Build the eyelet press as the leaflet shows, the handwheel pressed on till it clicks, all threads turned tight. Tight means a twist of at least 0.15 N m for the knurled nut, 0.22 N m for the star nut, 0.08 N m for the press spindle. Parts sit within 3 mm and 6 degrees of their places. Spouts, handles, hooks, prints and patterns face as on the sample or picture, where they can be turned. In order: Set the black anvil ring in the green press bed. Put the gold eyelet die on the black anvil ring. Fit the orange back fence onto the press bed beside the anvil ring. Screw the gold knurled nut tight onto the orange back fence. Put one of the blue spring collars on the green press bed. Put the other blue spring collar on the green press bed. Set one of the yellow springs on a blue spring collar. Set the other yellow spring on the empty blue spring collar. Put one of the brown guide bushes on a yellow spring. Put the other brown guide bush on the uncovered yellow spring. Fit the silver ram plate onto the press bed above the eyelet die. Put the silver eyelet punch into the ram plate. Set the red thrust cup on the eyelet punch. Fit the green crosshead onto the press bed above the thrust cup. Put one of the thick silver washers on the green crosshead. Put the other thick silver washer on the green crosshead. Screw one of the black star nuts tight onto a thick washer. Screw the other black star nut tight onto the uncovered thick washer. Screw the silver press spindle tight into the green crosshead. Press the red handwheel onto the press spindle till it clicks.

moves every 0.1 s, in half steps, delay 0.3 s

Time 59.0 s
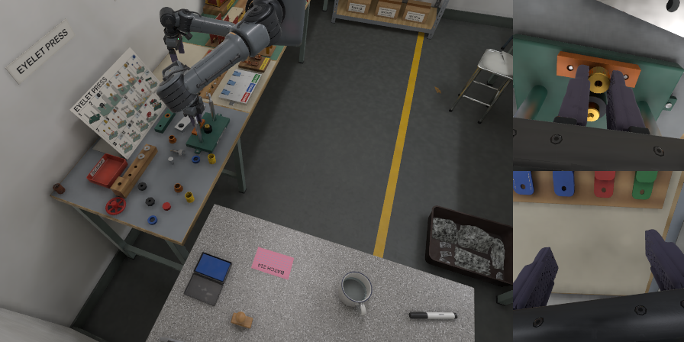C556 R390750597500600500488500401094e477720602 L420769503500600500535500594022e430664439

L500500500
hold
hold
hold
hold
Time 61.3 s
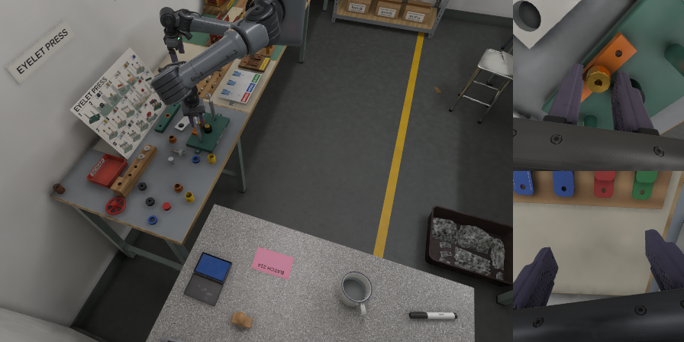C556 R390750597500600500488500401094e477720602 L420769503500600500592500539033e428661440

L500500500500392500500e509514495
L500500500500392500500
L500500500500392500500
L501502498500390500500
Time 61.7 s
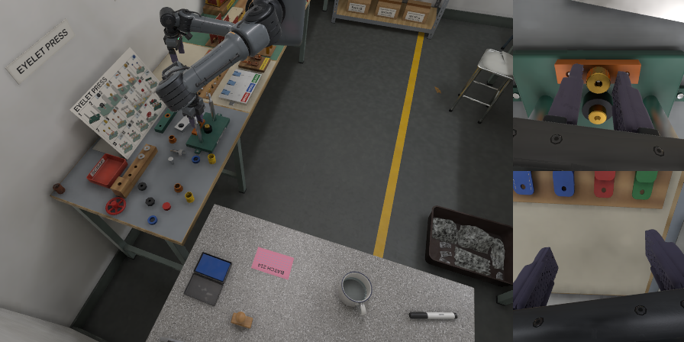C556 R390750597500600500488500401094e477720602 L420769503500600500533500594033e430665439

L500500500498390499500e505512498
L500500500500392500500
L499500502500398500484
L502500501500426500500
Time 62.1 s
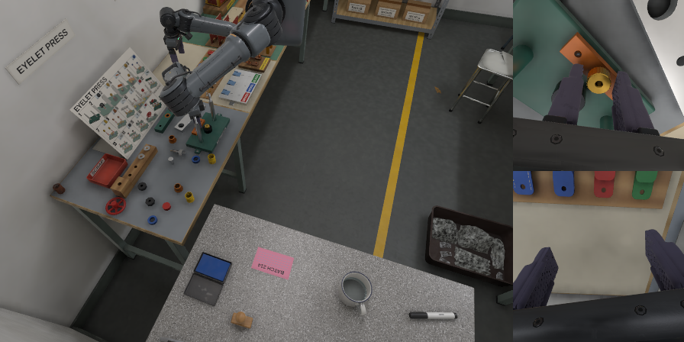C556 R390750597500600500488500401094e477720602 L420769503500600500452500588033e432668437

L500500500500466500500
L498500499500528500500e494490504
L498500499500582500500
L498500499500606500500
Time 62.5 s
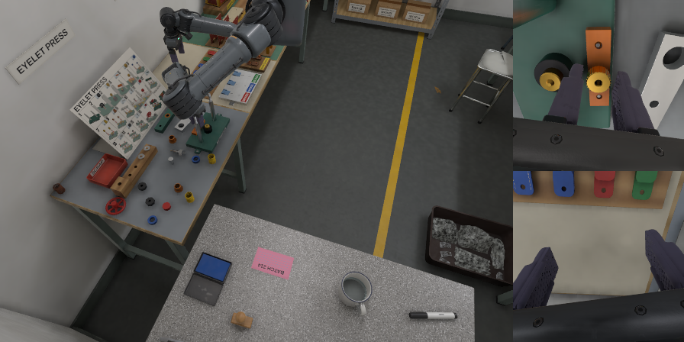C556 R390750597500600500488500401094e477720602 L420769503500600500413500550026e434671437

L498500499500610500500
L498500499500608500500
L498500499500608500490e486480507
L498500499499610502500
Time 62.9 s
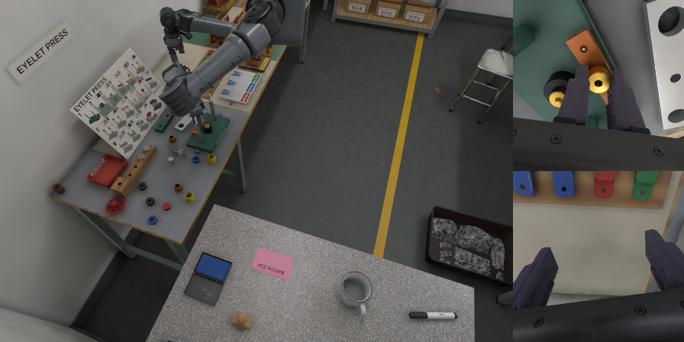C556 R390750597500600500488500401094e477720602 L420769503500600500467500595023e432668438

L498500499499610502500
L498500499500608500500
L498500499500608500500
L500500500500610500500e488480508
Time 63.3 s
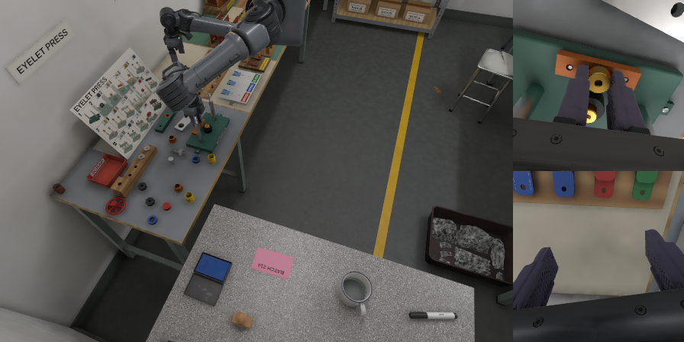C556 R390750597500600500488500401094e477720602 L420769503500600500548500588023e429664439

L500500500500610500500
L500500500500608500500
L500500500500604500510
L500500500500574500500
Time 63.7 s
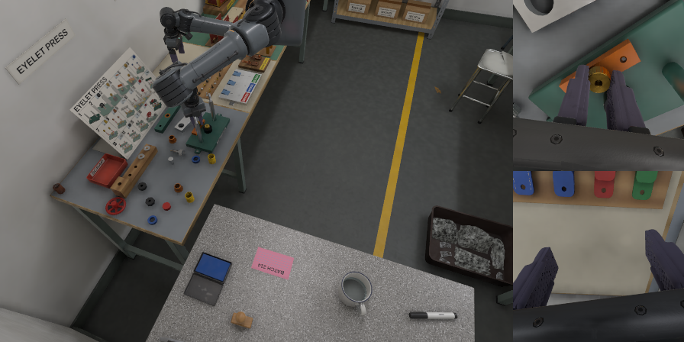C556 R390750597500600500488500401094e477720602 L420769503500600500597500523022e427660441

L500500500500534500500
L500500500500472500500
L500500500500418500500e506512496
L500500500500394500500
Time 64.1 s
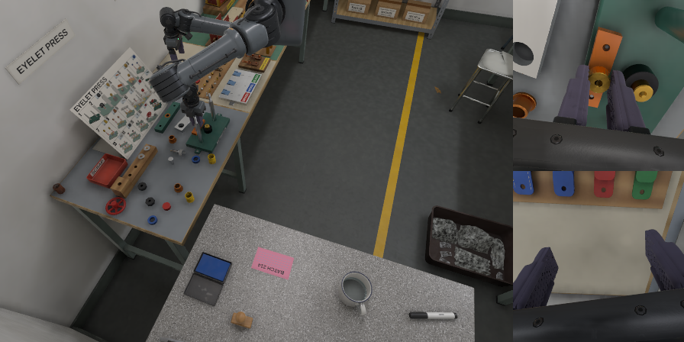C556 R390750597500600500488500401094e477720602 L420769503500600500595500469022e426658442

L500500500500390500500
L500500500500392500500
L500500500500392500500e507510494
L500500500500390500500
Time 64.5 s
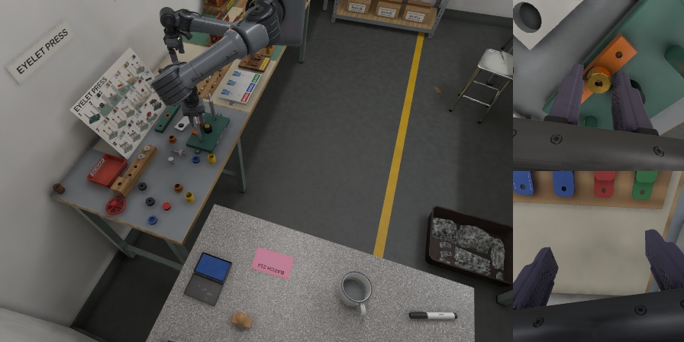C556 R390750597500600500488500401094e477720602 L420769503500600500592500539032e428662440

L500500500500392500500
L500502500500392500500
L500502500500392500500
L500500500500392500500
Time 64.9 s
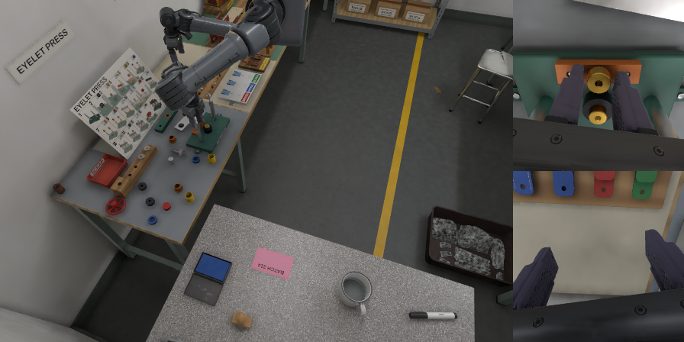C556 R390750597500600500488500401094e477720602 L420769503500600500533500594032e430665439

L500500500500392500500e505508498
L500500500500390500500
L499498502498396499484
L500500500498426499500
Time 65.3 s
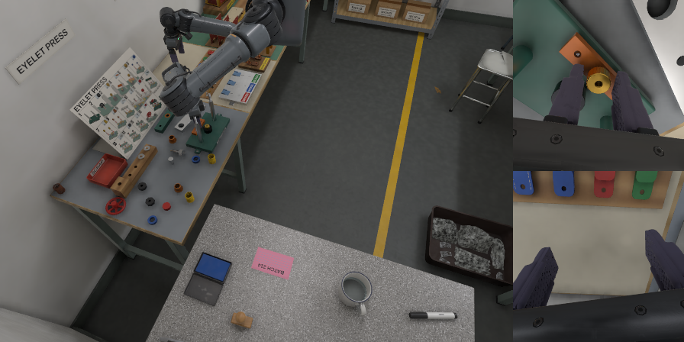C556 R390750597500600500488500401094e477720602 L420770503500600500453500588032e432668437

L500500500500458500500
L501500498500482500500
hold
hold
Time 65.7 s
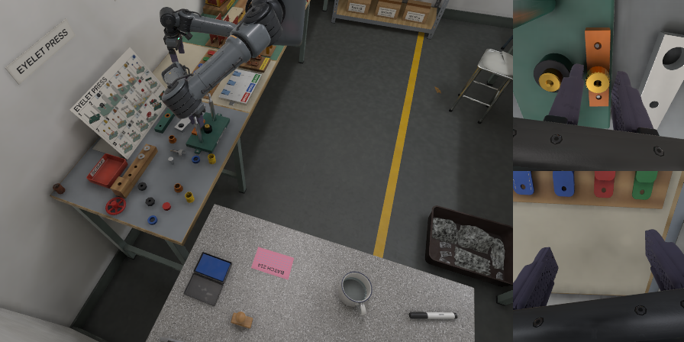C556 R390750597500600500488500401094e477720602 L420769503500600500412500548032e433671437

hold
hold
hold
L500500500500546500493
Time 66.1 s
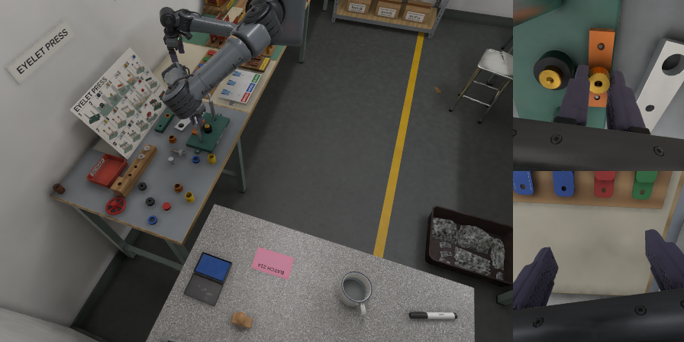C556 R390750597500600500488500401094e477720602 L420769503500600500411500546022e433671437

L500500500500592500500
L500500500500608500504e490484504
L500502500500608500500
L500502500500608500500
